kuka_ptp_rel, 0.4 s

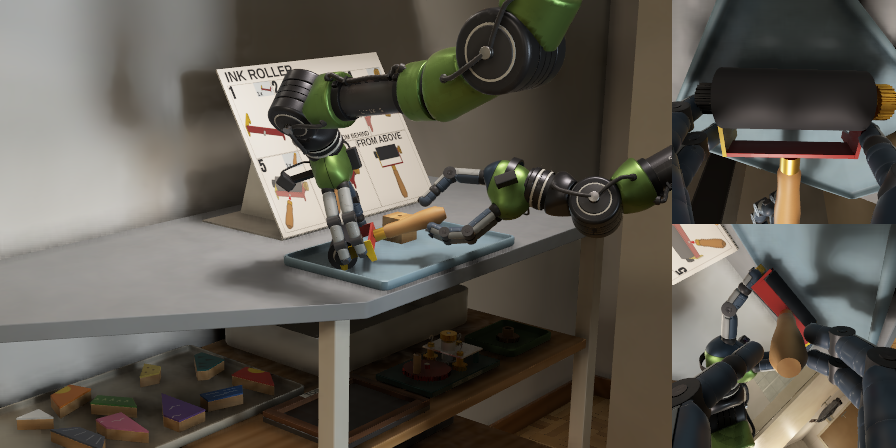R joints -44 -9 68 -143 -51 1, 472 62 81, 74 57 -36, -58 28 -76, 32, tips 0 -25 145, 12 24 147, -12 24 146. L joints 2 20 60 46 -75 118, 558 137 43, -25 -20 -95, 56 -83 3, 109, tips 0 67 146, 12 -66 147, -12 -52 147. Torso joints 747. Base. Camera -484 1368 473, 64 -73 -25, -75 -66 1

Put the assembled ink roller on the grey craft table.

R: PTP_REL {A1 1.49, A2 -0.22, A3 -0.04, A4 -6.05, A5 0.62, A6 0.08}
R: GRIP(31.1)
L: GRIP(94.8)
